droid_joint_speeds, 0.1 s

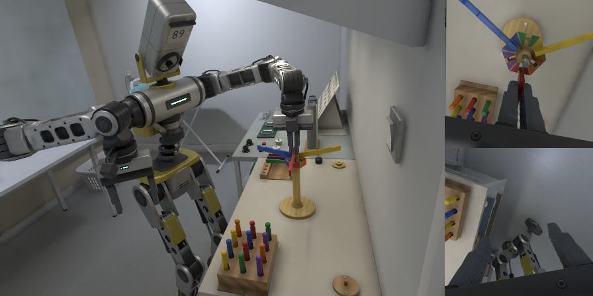R joints -39 101 50 112 -78 97 66, 360 -384 270, 1 -1 -100, -58 -82 0, 74. L joints 101 15 -97 67 101 -91 -16, 531 65 245, 0 0 -100, 93 38 0, 5. Torso joints 437. Base. Camera 910 -649 628, -63 66 -40, 76 64 -13

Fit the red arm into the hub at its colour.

[0.00, -0.01, 0.00, 0.00, 0.00, 0.00, -0.01, 0.33, -0.01, 0.00, 0.00, 0.02, 0.00, 0.01, 0.01, 1.00, 0.000, 0.000, 0.000, 0.00]
